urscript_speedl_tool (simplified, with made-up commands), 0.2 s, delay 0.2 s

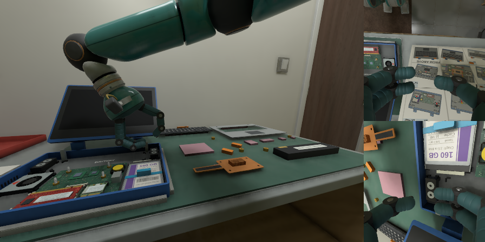R -81 109 307, 50 86 14, -83 52 -22, 24, tips 0 -21 130, 12 20 131, -12 21 131. L -400 -85 84, -1 100 0, -97 -1 -25, 24, tips 0 22 129, 12 -20 131, -12 -20 130. Base. Camera 163, 0 18 98, 100 0 0

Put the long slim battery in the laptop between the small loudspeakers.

right: speedl(in_tool([0.051, -0.042, -0.068, 0.00, 0.00, 0.00]), a=5)
right: rq_move(206)
right: set_thumb([0.000, 0.000, 0.000])
right: set_index([0.000, 0.000, 0.000])
right: set_middle([0.000, 0.000, 0.000])
left: speedl(in_tool([0.000, 0.000, 0.000, 0.00, 0.00, 0.00]), a=5)
left: rq_move(206)
left: set_thumb([0.000, 0.000, 0.000])
left: set_index([0.000, 0.000, 0.000])
left: set_middle([0.000, 0.000, 0.000])
set_base([0.000, 0.000, 0.00])
